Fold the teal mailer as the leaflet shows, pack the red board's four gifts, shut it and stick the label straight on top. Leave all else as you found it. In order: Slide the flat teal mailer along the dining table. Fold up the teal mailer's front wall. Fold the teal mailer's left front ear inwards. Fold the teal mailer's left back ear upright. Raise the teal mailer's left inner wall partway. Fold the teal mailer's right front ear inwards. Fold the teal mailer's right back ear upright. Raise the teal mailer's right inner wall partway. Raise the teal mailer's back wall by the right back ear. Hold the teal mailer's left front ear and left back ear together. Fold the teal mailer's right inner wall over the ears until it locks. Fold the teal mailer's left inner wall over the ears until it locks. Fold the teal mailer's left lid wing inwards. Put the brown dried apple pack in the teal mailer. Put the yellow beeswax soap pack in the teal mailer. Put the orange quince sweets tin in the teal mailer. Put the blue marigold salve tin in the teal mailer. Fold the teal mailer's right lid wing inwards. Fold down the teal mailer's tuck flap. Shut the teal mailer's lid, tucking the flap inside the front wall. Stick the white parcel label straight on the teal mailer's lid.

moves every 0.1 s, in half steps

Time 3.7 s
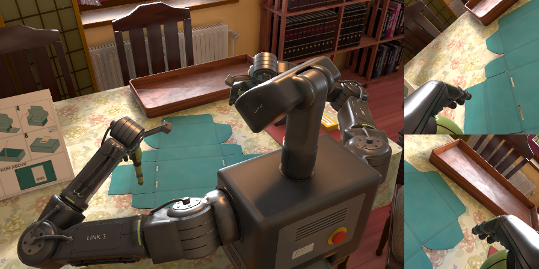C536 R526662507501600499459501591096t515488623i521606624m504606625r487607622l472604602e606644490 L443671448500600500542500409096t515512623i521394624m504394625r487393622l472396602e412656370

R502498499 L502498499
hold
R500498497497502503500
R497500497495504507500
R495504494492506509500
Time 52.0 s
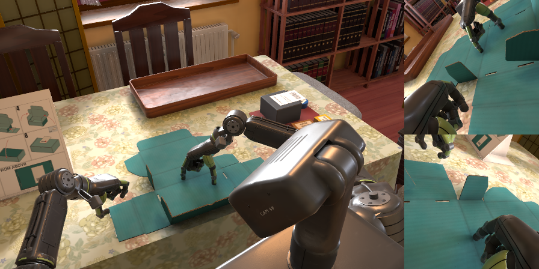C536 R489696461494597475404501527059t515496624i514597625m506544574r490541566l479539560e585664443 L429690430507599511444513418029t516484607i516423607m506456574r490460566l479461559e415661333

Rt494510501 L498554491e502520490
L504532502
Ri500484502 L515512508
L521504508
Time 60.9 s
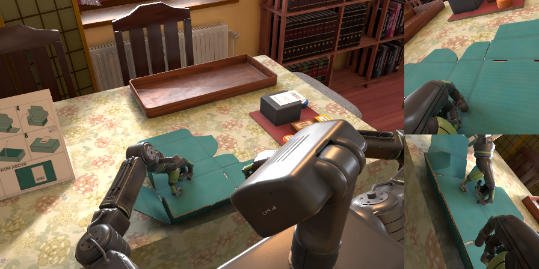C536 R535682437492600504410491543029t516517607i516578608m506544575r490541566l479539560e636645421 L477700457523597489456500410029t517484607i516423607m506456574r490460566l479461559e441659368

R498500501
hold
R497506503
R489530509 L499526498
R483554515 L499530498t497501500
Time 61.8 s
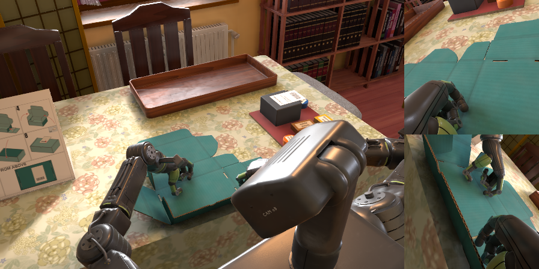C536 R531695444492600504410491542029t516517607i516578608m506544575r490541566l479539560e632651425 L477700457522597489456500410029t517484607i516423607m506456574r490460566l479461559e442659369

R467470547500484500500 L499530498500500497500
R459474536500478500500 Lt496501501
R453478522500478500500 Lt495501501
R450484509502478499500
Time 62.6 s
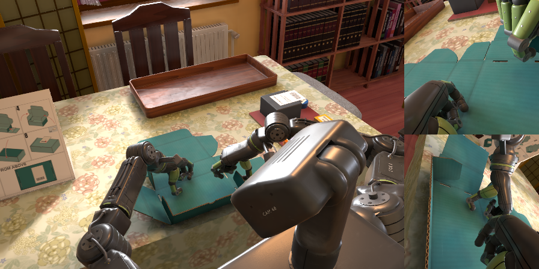C536 R513688449492600499401492509029t516516607i516578608m506544575r490541566l479539560e613657437 L477700457523597488456500410029t517484607i516423607m506456574r490460566l479461559e442659369

R469514471490474501500 Lt494500500
R473522473489474499500
R477528477489476499500
R483530480487480498500t501499500
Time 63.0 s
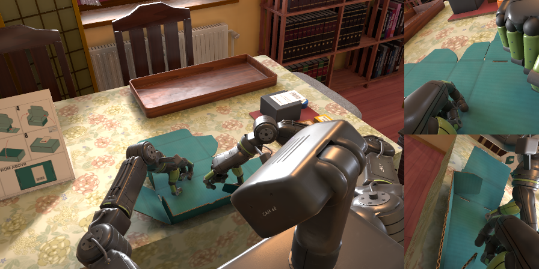C536 R508692443492599490401491490028t515517606i516578608m506544575r490541566l479539560e607660439 L477700457523597488456500410029t516484607i516423607m506456574r490460566l479461559e442659369

R488526484487484498500
R492520485490490498500
R496512490
hold
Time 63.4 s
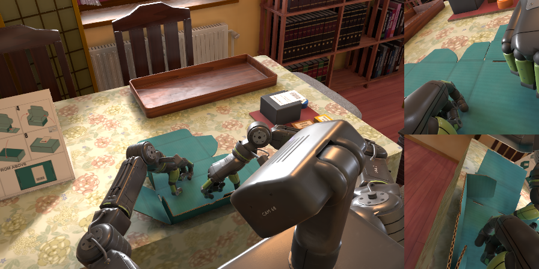C536 R506696439495598483402492482029t516517607i516578608m506544575r490541566l479539560e604663439 L477700457523597488456500410029t516484607i516423607m506456574r490460566l479461559e442659369

R498502501500500500500
hold
hold
R505468506510508502500
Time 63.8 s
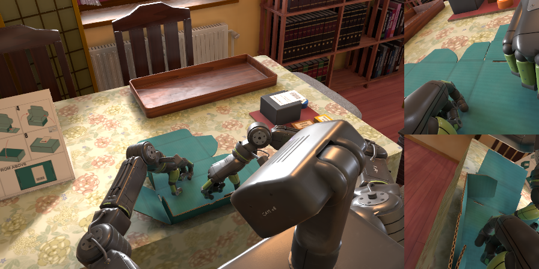C536 R506696439495599484402492482029t516517607i516578608m506544575r490541566l479539560e604663439 L477700457523597488456500410029t516484607i516423607m506456574r490460566l479461559e442659369

R515440514521518503500
R529440533521524503500 Lt494499500
R541458547515528502500t500499500
R555470545508526501500 Lt494500501
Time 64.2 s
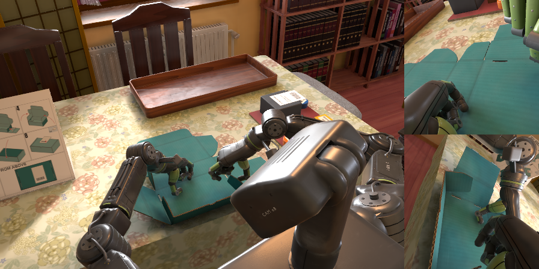C536 R514684446491600500400491500029t516516607i516578608m506544575r490541566l479539560e612656437 L477700457523597488456500410029t516483607i516423607m506456574r490460566l479461559e442659369

R560480541503520500500
R538498565
R509516596498504501500t500501500
R496524610498504501500 L497532500
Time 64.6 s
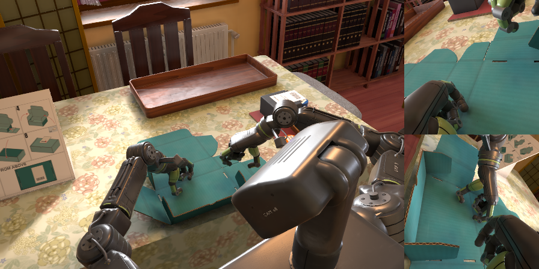C536 R521684459490600501401490507029t516516607i516578608m506544575r490541566l479539560e617655435 L477700457523597488456500410029t516483607i516423607m506456574r490460566l479461559e442659369

R493526613
R487524610501502502500e452508521
R482526607503502503500
R480542592t500499500
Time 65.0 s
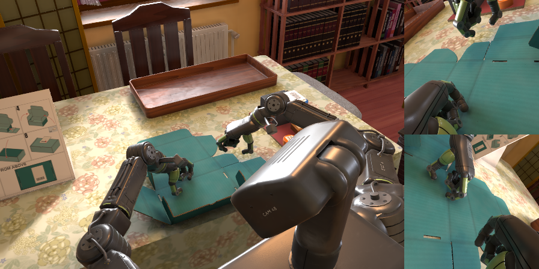C536 R519690485488599501401488509029t516517607i516578608m506544575r490541566l479539560e607657440 L477700457523597488456500410029t516483607i516423607m506456574r490460566l479461559e441659369

R483558571501502502500
R490558540
R495544515
R497524503
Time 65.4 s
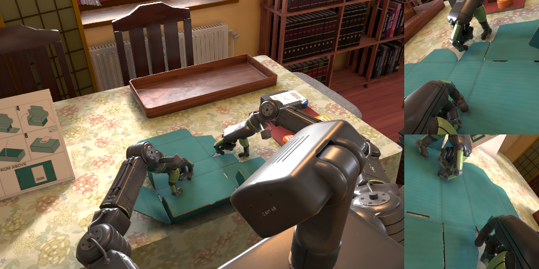C536 R517700493488599501401488510029t516516607i516578608m506544575r490541566l479539560e599662441 L477700457523597488456500410029t516483607i516423607m506456574r490460566l479461559e441659369

hold
hold
hold
R492508494
R484506488
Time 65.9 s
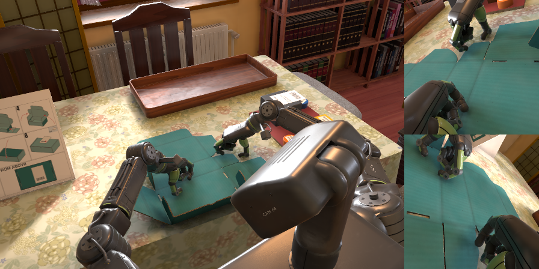C536 R517700492488599502401488510029t515516607i516578608m506544575r490541566l479539560e599662441 L477700457523597488456500410029t516483607i516423607m506456574r490460566l479461559e442659369

R481506487
R484504490t501500500
R488504495
R489502496
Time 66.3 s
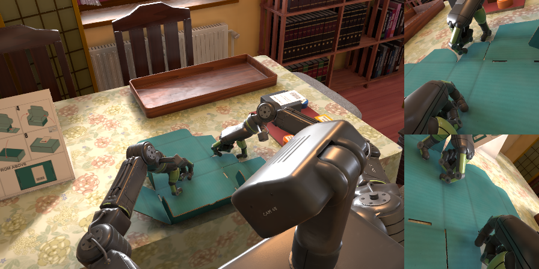C536 R515700491488599502401488510030t514515607i516578608m506544575r490541566l479539560e599662441 L477700457523597488456500410029t516484607i516423607m506456574r490460566l479461559e442659369

R489496496t503502500
R489488496
R488480495t504502499
R488476495500498503500 L499532498502500499500
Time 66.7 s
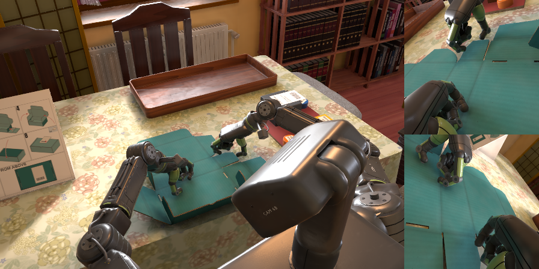C536 R515698491488599502401488510031t514515608i516578608m506544575r490541566l479539560e599661441 L477700457523597488456499410029t516484607i516423607m506456574r490460566l479461559e441659369

R488484495t504503498
R489494494498500501500t505504498
hold
Lt495500500
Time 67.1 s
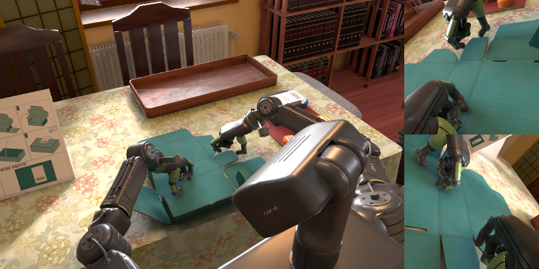C536 R515696490487599502401487509029t515516607i516578608m506544575r490541566l479539560e599661441 L477700457523597488456499410029t516484607i516423607m506456574r490460566l479461559e441659369

Rt505503498
R486500493498500501500
R482492492498500504500 Lt495500501
R476482491497500508500t506503498 L499534498
R472476490496500511500
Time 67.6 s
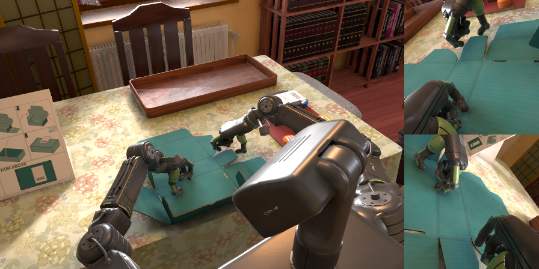C536 R514694490486599502401486509029t515516607i516578608m506544575r490541566l479539560e599661441 L477700457523597488456499410029t516484607i516423607m506456574r490460566l479461559e441659369

R470476487496500511500
R467476484493500517500 Lt496500501
R463478482492500521500
R459486480493500517500t504500499e497504500
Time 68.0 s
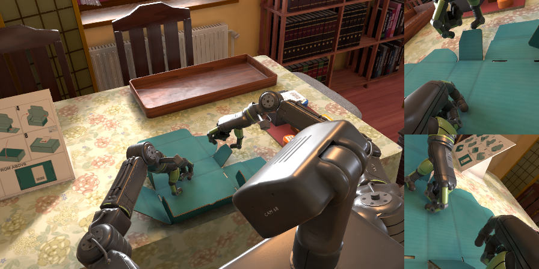C536 R509686488473596498404473509025t518520605i516578608m506544575r490541566l479539560e599661441 L477700457523597489456500410029t516483607i516423607m506456574r490460566l479461559e441659369

R456490480t503498500
R455496479t502496501
R453500477499500498500 Lt496501501
R453506477502500496500t501495501
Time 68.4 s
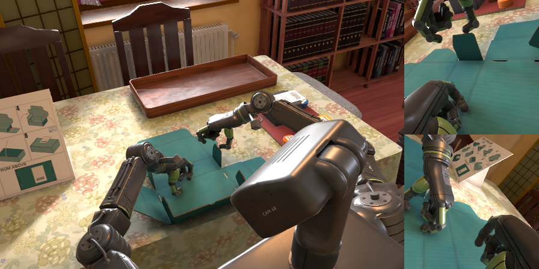C536 R500683484471596497405471510027t520519606i516578608m506544575r490541566l479539560e595660442 L477700457523597489456500410029t517483607i516423607m506456574r490460566l479461559e441659369

R453508480505502493500t499496501
R460520485505510488500t498497500
R466532492505520485500t498498500
R472536495505528485500t498499500 Lt496502501
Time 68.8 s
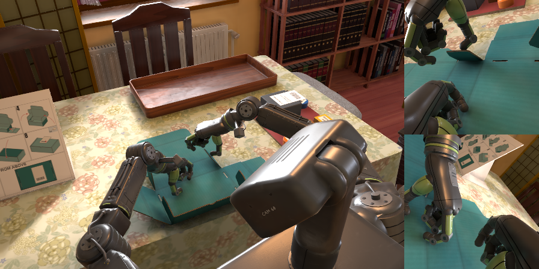C536 R492687481479598502404479516030t518516607i516578608m506544575r490541566l479539560e590659443 L477700457523597489456500410029t517483607i516423607m506456574r490460566l479461559e442659369

R477534499506532489500t498499500
R483534502505534493500
R491534505505536496500t498500499
R499534508503538497500
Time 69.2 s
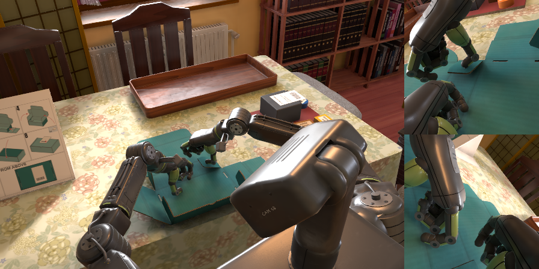C536 R489694481487599510409484539030t516515607i516578608m506544575r490541566l479539560e588660443 L477700457523597489456500410029t517484607i516423607m506456574r490460566l479461559e442659369

R502532509502536499500
R501522507500526500500
R500510506501514502500e500500500
R498512504
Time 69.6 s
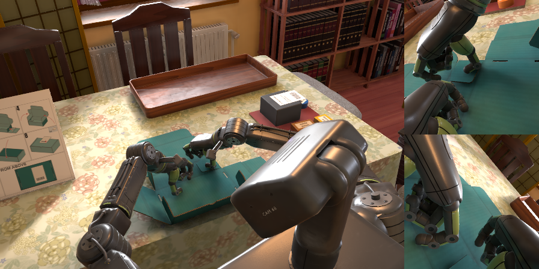C536 R490698482489598513419483556029t515516607i516578608m506544575r490541566l479539560e588662443 L477700457523597489456500410029t517484607i516423607m506456574r490460566l479461559e442659369

Rt501500500
hold
Rt502500500
R500506503
R507470508
R516430512
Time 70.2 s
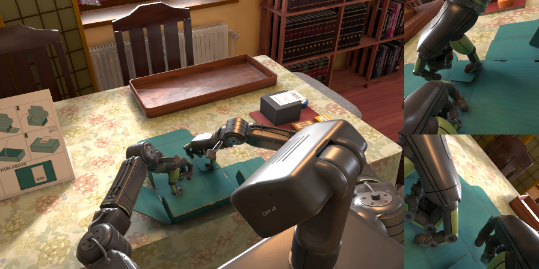C536 R490697482490599513419484556029t516517607i516578608m506544575r490541566l479539560e588661443 L477700457523597489456500410029t517484607i516423607m506456574r490460566l479461559e442659369

R533410519 Lt496501501
R550422520500498500500
R574454512497486500500
R595484502496474498500
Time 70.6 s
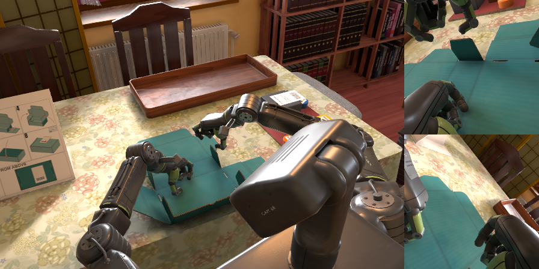C536 R499680485489598513418483554029t517516607i516578608m506544575r490541566l479539560e597654443 L477700457523597489456500410029t518484607i516423607m506456574r490460566l479461559e442659369

R605500498496468498500t499500500
R605502498496468498500
R602506495495468497500
R600514492495468497500
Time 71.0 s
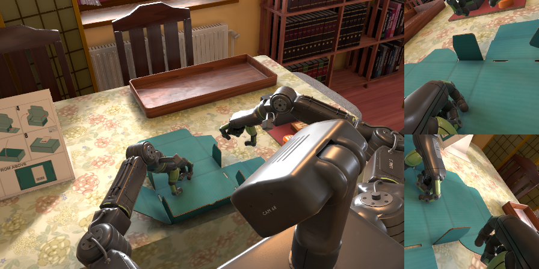C536 R521680484487599508407485535029t516516607i516578608m506544575r490541566l479539560e615652437 L477700457523597489456500410029t518484607i516423607m506456574r490460566l479461559e442659369

R590534487496468498500
R578556482496470498500 Lt496501502
R558574484496476498500
R535578488496486498500
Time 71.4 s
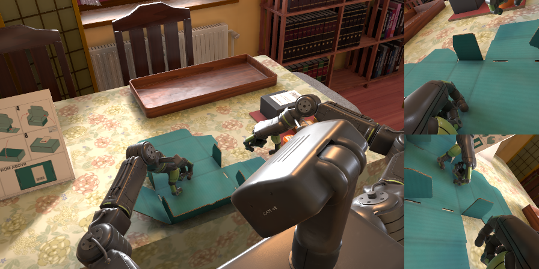C536 R542691480487599502402487512029t516516607i516578608m506544575r490541566l479539560e626653430 L477700457523597489456500410029t517484607i516423607m506456574r490460566l479461559e442659369

R514564495499494498500e511506491 Li500500501
R502544499e502502499
R490522498
R482508495
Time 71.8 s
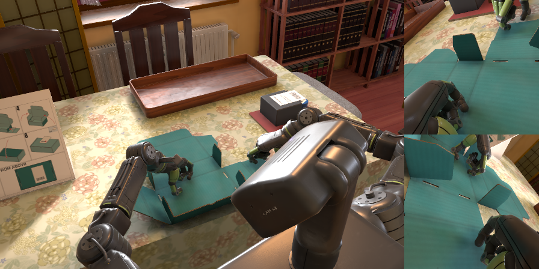C536 R544700479487599502401487509029t516516607i516578608m506544575r490541566l479539560e627654428 L477700457523597489456500410029t517484607i516423608m506456574r490460566l479461559e442659369

R478506493t501500500
R481506493
R486506496
R487504498 L502534499
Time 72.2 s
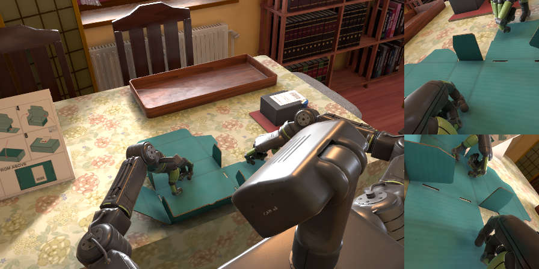C536 R542700478488599502401488509030t514516607i516578608m506544575r490541566l479539560e627654429 L477700457523597489456500410029t517484607i516423608m506456574r490460566l479461559e442659369

R487498498t503501500 Li499499500
R489490496
R486480496t504502499 Lt496501502
R486476496500500503500
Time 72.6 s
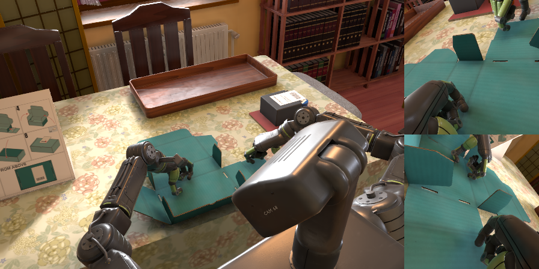C536 R541699478488599502401488509031t514515608i516578608m506544575r490541566l479539560e626654429 L477700457523597489456500410029t517484607i516423608m506456574r490460566l479461559e442659369

R486484496t505503498
R488494495498500501500t505504498
Rt506504498
Rt506504498
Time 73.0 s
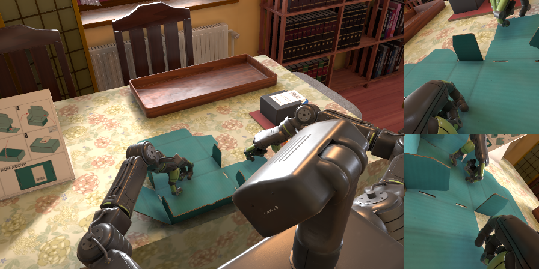C536 R541696478487599502401487509031t514515608i516578608m506544575r490541566l479539560e627653429 L477700457523597489456500410030t517484607i516422608m506456574r490460566l479461559e442659369

R486498496497500503500t506504498
R483490493497500508500t506504497
R479480489493500514500
R474474486493500517500t506504497
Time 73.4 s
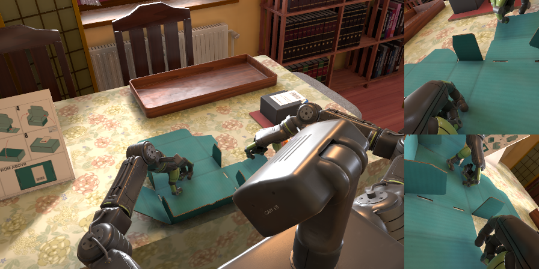C536 R541693478482598500402482509029t515516607i516578608m506544575r490541566l479539560e627653429 L477699457523597488456499410030t517484607i516422608m506456574r490460566l479461559e442659369

R470476484495500515500
R466478482495502512500
R468486485495502510500 Lt497500502
R488510495497500500500
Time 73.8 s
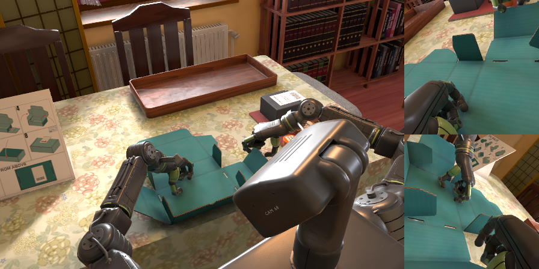C536 R536686476473596498404473510024t517521605i516578608m506544575r490541566l479539560e628653428 L477699457523597489456500410030t517484607i516422608m506456574r490460566l479461559e442659369

R514534507501500489500t505497500
R529542515502500485500t504496501
R530542513502500487500t503495501 Li500501500
R521546511503502495500t500496501
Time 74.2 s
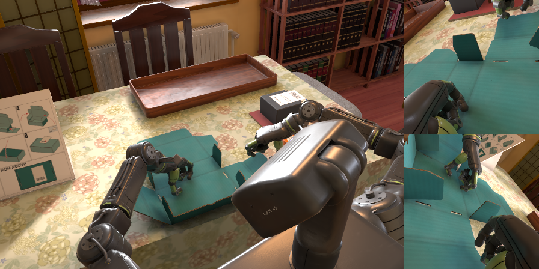C536 R542693478481598499402481509027t521519606i516578608m506544575r490541566l479539560e628653428 L477700457523597489456500410030t517484607i516422608m506456574r490460566l479461559e442659369

R509550508504502499500t496498501
R493534501504500502500t495499501
R479512494501500502500
R468502488t498500500
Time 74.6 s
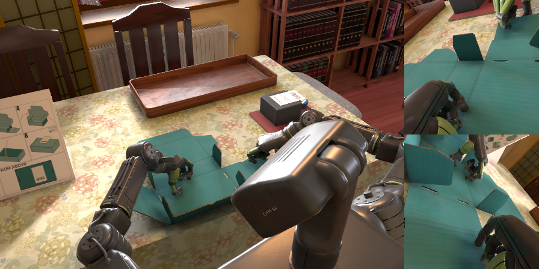C536 R542699478481598502402481509029t516517607i516577608m506544575r490541566l479539560e629655427 L477700457523597489456500410029t517484607i516422608m506456574r490460566l479461559e442659369

R463500485
R468490488497500503500
R476476491495500507500
R482460495497500508500e500490503
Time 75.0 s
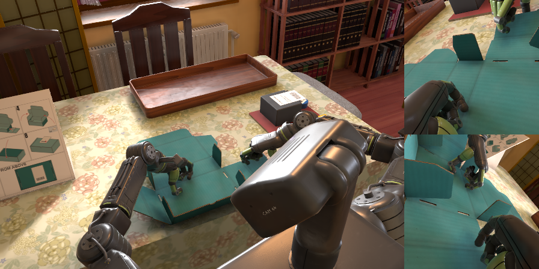C536 R536697475479598500403479509029t515516607i516577608m506544575r490541566l479539560e627655428 L477700457523597489456500410029t517484607i516423607m506456574r490460566l479461559e442659369

R479448494497500508500e497486505
R472438490e492486509
R463436485
R452438481502500496500t501500500
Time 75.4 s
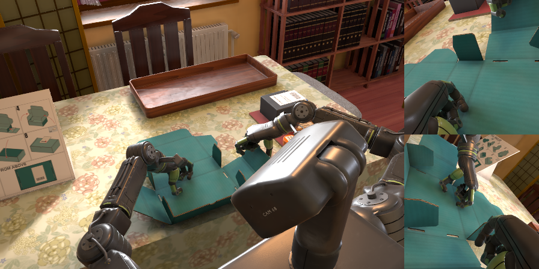C536 R530684472475597499404475510029t515516607i516577608m506544575r490541566l479539560e625653430 L477700457523597489456500410029t517484607i516423607m506456574r490460566l479461559e442659369

R443442478503500492500
R434452473505500488500
R431464470507500486500
R434478473507500486500t502501499r499499500
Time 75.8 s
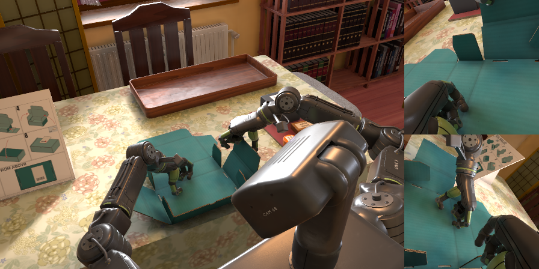C536 R518673467483598503402483508030t514515607i516577608m506544575r490541566l479539560e615651437 L477700457523597489456500410029t517484607i516423607m506456574r490460566l479461559e442659369

R441490475505502488500
R445498477503502492500t503502499
R450500480t503503498
R468502488t504503498
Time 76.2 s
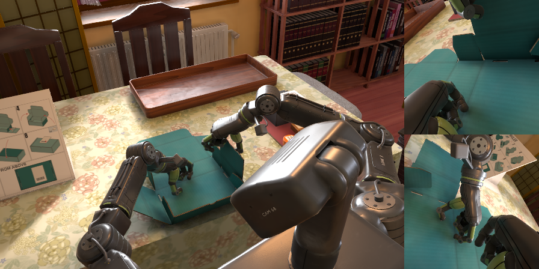C536 R508672462490599506401489508031t514515608i516577608m506544575r490541567l479539560e604650442 L477700457523597489456500410029t517484607i516423607m506456574r490460566l479461559e442659369

Rr500499499
Rt505504497
hold
Rt505505496r501498498
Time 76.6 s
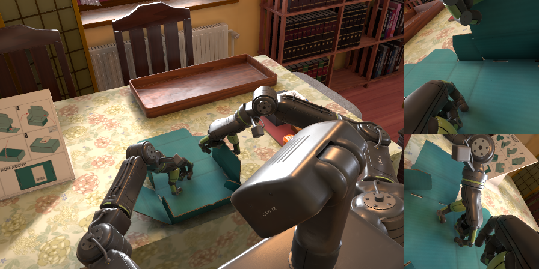C536 R506672461490599506401489507031t514515608i516577608m506544575r490541567l479539560e603650442 L477700457523597489456500410029t517484607i516423607m506456574r490460566l479461559e442659369

Rt505505496
Rt505505496
hold
R500496503t505504495
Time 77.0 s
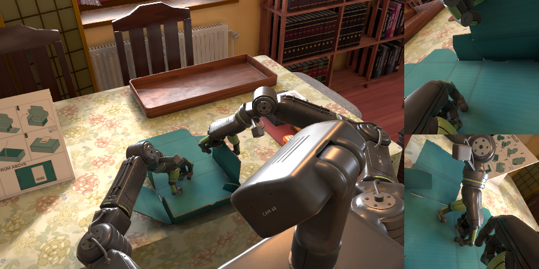C536 R506672461490599506401489507030t515516608i516577608m506544575r490540567l479539560e603651442 L477700457523597488456500410029t517484607i516423607m506456574r490460566l479461559e442659369

R521494511r500498498
R544494523t504504495
R569496536e560490477
R586496544
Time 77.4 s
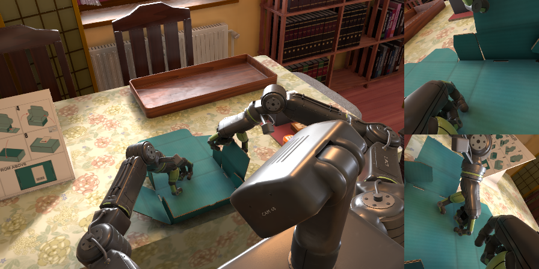C536 R512672464489599506401489507027t518519606i516577608m506544575r490540566l479539560e611650439 L477700457523597488456500410029t518484607i516423607m506456574r490460566l479461559e442659369

R591480546
R581472541t499497500r500500499 L500528497t495502504i499498502
R547478526t497495502r500501500 L500504497t495503504i499497502
R509494513499498498500t496495502r500501501 L500474497
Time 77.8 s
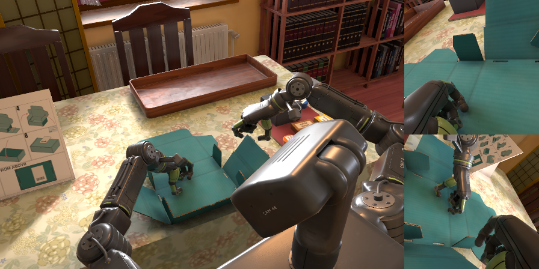C536 R531668473488599506401488508025t519521605i516577608m506544575r490539565l479539560e620647435 L477699457523597488456499410030t517484607i516423608m506456574r490460566l479461559e442659369

R466512522498488494500 L497444497t497503503
R434522537496476490500r500501501 L498424494504502499500t500501500e488460505
R418528540498470489500 L504448483505514503500t502499498i500501500
R417532536499470490500 L510478472508524506500
